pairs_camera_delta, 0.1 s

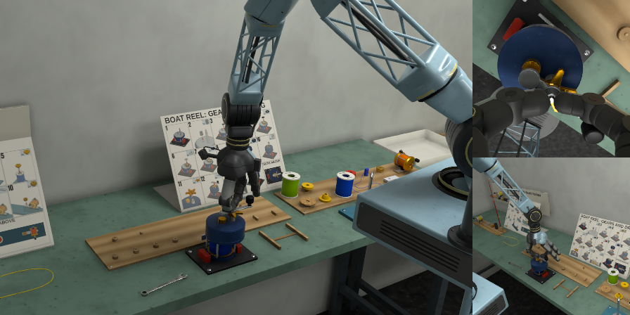R -9 132 1673, -7 92 40, 34 -35 87, 3, tips 0 -13 158, 30 110 169, 0 13 160, -30 110 168. Base. Camera 926, 7 -91 -40

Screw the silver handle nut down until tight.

position x=+0 y=+0 z=+0 rotation rx=-0.2 ry=+3.5 rz=+1.6 grip=+1 thumb thumb_x=+0 thumb_y=-1 thumb_z=+0 index index_x=+0 index_y=+3 index_z=-2 middle middle_x=+0 middle_y=+1 middle_z=+0 ring ring_x=+0 ring_y=+5 ring_z=-4 | base forward=+0 left=+0 turn_left=+0.0
